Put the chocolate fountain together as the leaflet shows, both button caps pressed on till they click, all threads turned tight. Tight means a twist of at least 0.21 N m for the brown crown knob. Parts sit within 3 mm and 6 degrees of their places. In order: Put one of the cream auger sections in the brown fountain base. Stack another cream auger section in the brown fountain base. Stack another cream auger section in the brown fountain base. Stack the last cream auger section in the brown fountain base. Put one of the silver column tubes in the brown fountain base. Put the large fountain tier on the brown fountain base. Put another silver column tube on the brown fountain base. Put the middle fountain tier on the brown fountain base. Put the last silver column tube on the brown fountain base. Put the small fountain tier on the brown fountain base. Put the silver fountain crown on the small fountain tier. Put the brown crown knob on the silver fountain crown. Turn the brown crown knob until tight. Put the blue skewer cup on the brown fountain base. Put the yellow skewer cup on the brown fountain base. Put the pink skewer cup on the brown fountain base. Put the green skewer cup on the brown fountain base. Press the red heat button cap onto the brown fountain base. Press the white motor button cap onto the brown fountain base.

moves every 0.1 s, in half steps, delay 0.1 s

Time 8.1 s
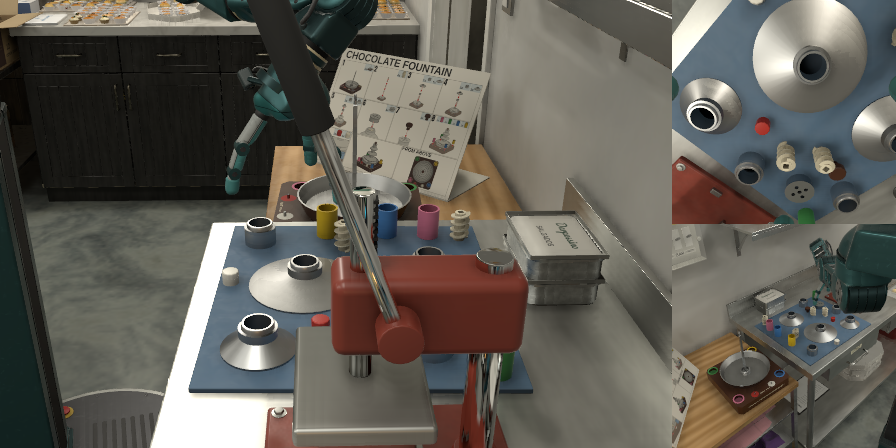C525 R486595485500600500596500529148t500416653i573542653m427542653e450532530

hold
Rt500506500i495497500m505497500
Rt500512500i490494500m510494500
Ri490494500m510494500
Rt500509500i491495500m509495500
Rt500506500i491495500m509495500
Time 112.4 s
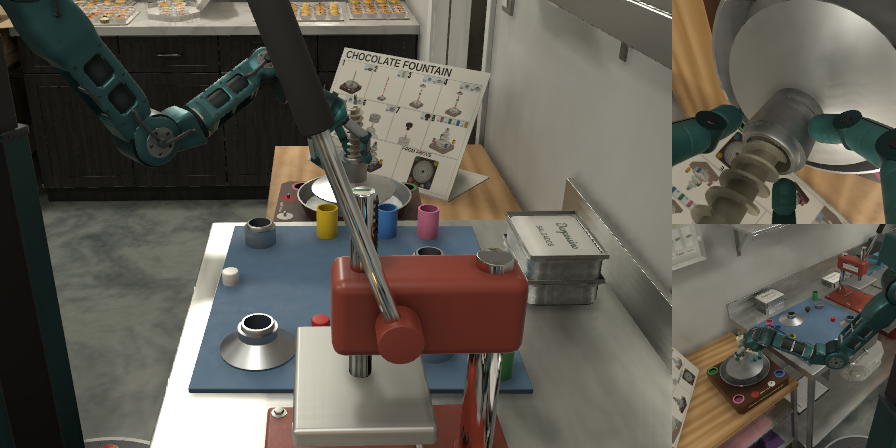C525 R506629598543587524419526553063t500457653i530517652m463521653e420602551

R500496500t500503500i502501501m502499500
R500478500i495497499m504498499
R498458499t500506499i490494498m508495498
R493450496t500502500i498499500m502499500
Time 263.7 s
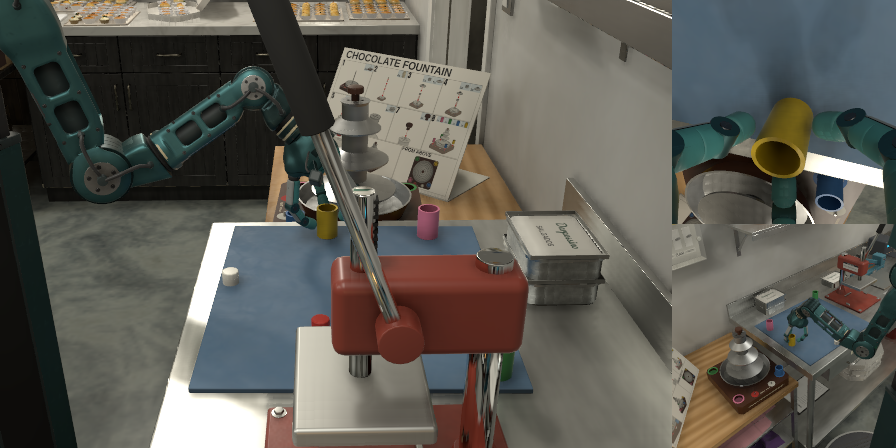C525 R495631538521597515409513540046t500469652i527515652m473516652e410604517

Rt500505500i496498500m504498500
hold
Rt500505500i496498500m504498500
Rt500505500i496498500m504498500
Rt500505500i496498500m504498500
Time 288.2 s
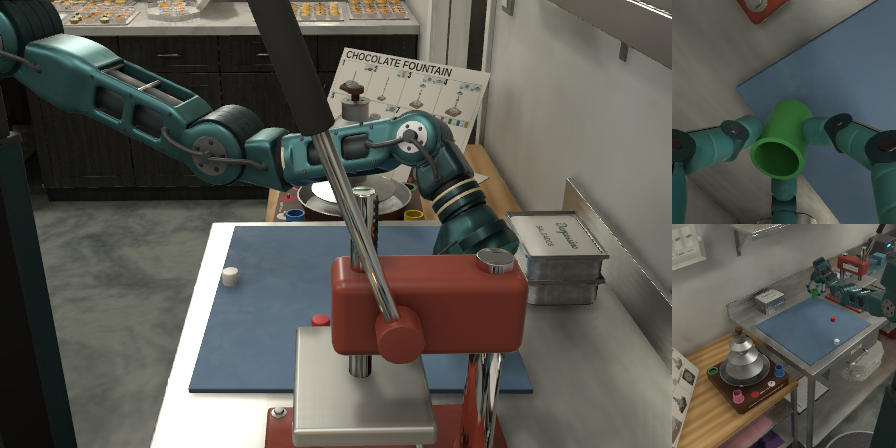C525 R546625447526596498456514589032t500475653i520511652m479512653e462587485

R452470593500494500500t500510496i490494495m512492495
R451468597499494502500m512492494
R452468596500492503500m512492494
R453468594502492501500
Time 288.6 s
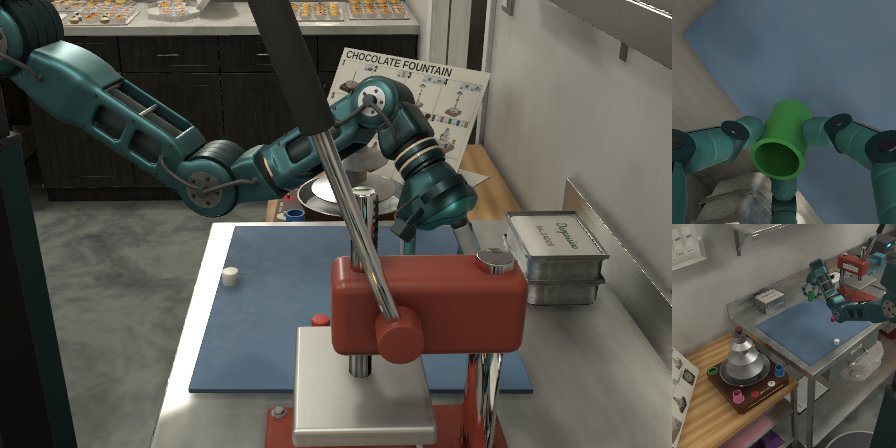C525 R537619464527596498453515587031t500475652i519511652m479512653e458598492

R455466596502494501500m512492495
R458464595500494503500m511492495
R460458595500494503500m511492495
R462454594m511492495
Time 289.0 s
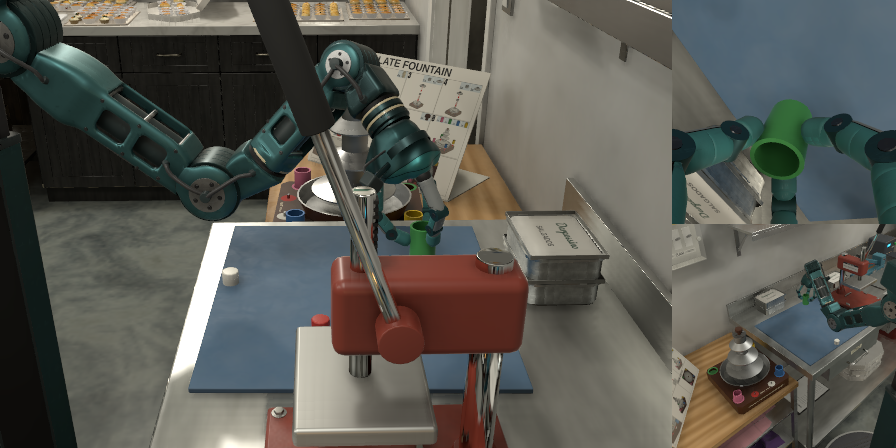C525 R528612484527596500449515585031t500475652i519511652m479512652e455604502

R466450592503496503500m511492495
R470446587m511492495
R475452576m511491495
R482466558m511491495
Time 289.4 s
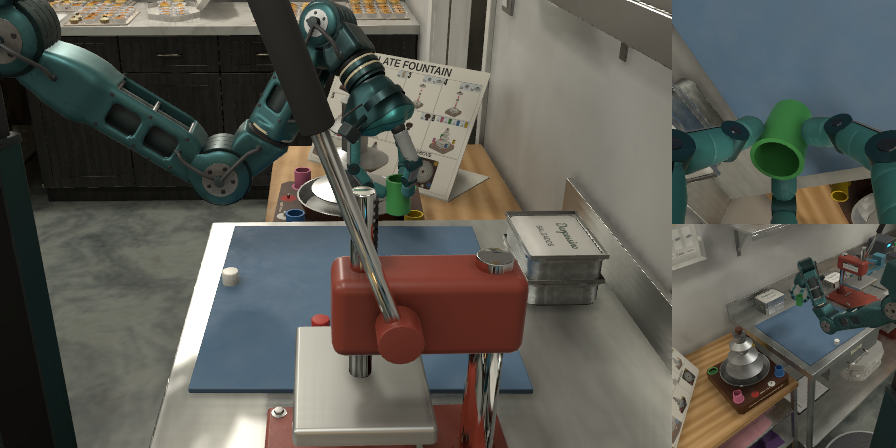C525 R520600504526596501447513584031t500475652i519511652m479512652e458601515

R488480535m511491495
R494492516500498500500m511491495
Rm511491495
Rm511491495
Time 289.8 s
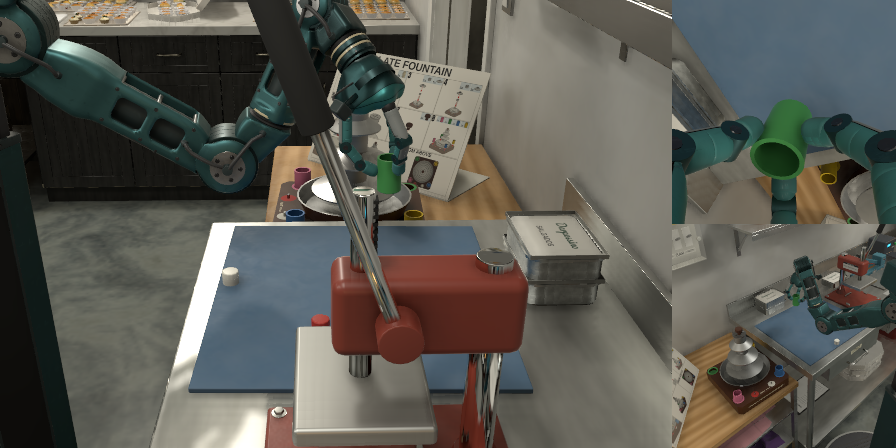C525 R518598509526596501446514583031t500475652i519511652m479512653e458600518

Rm511491495
Rm511491495 B500500498
Rm511491495 B499500493
Rm511491495 B499500486
Rm511491495 B498500478
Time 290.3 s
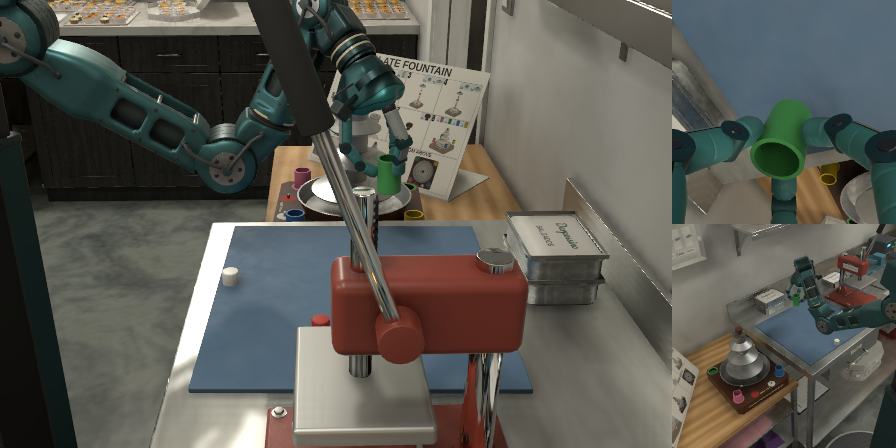C525 R518598507526597501447513584031t500475652i519511652m479512653e458600517

R500498497m511491495 B497500470
Rm511491495 B496500463
Rm511491495 B496500456
R498500499m511491495 B495500450
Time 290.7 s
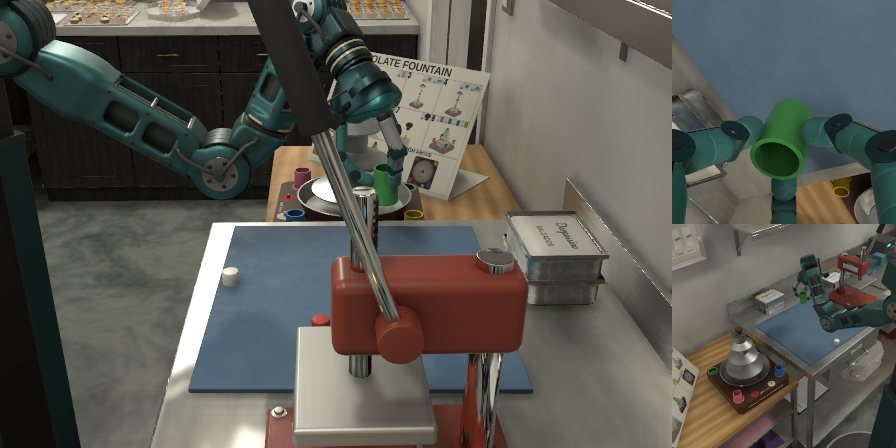C525 R516598494526597499455513588031t500475652i519511652m479512653e456600508

Ri491494496m511491495 B494500443
Rm511490495 B493500437
R498498499m511490495 B493500432
Rm511490495 B493500428
